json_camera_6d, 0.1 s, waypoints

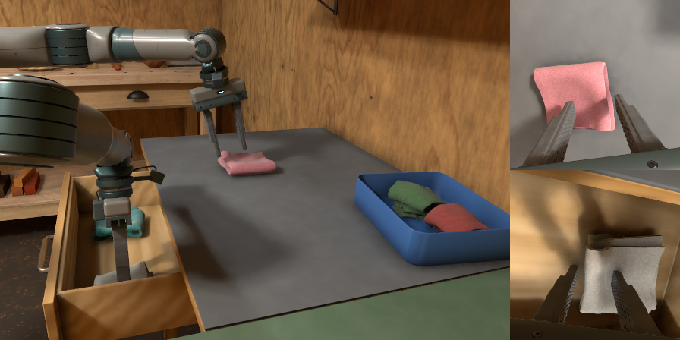R -268 214 890, 4 99 14, 32 12 -94, 49. L -64 -57 1116, 17 89 41, -93 29 -23, 57. Base. Camera 1203, 3 -94 -35
{"right": {"position": [-0.268, 0.214, 0.890], "rotation": [0.947, -0.085, 0.311, 0.319, 0.123, -0.940], "gripper": 0.049}, "left": {"position": [-0.064, -0.057, 1.116], "rotation": [0.323, 0.344, -0.882, -0.930, 0.285, -0.230], "gripper": 0.057}, "base": [0.000, 0.000, 0.000]}

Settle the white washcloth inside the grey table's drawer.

{"right": {"position": [-0.267, 0.216, 0.884], "rotation": [0.947, -0.084, 0.311, 0.318, 0.083, -0.945], "gripper": 0.041}, "left": {"position": [-0.063, -0.057, 1.116], "rotation": [0.333, 0.343, -0.878, -0.927, 0.287, -0.240], "gripper": 0.057}, "base": [0.000, 0.000, 0.000]}
